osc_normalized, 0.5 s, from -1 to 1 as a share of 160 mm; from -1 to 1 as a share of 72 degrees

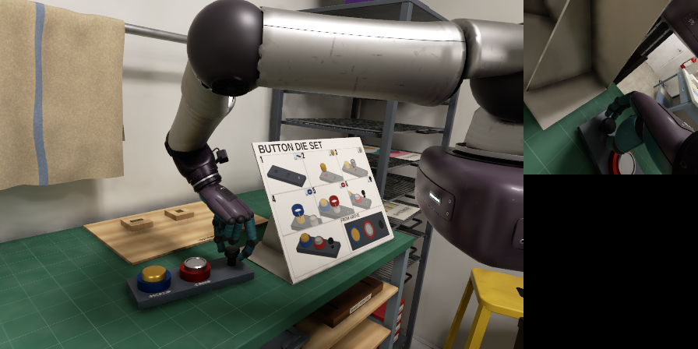R 457 -147 55, 0 0 -100, -98 21 0, 33, tips 13 23 124, 24 70 125, 6 72 125, -10 43 56, -22 41 51. Base. Camera 267 502 369, 21 -95 -22, -97 -23 7

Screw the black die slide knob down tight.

[0.003, 0.008, 0.001, -0.003, 0.000, 0.706, 0.49, 0.012, 0.040, 0.000, -0.006, -0.032, 0.000, 0.000, -0.034, 0.000, 0.001, -0.013, 0.064, 0.004, -0.014, 0.059, 0.000, 0.000, 0.000]
